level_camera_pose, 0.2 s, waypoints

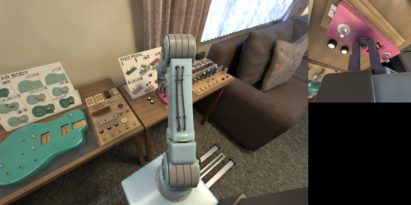R 53 578 647, -1 100 0, 99 1 -12, 15. Camera 1447, 0 73 68, 100 0 0
R513645412499600500599501488015

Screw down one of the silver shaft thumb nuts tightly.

R514645412500600499580500440000
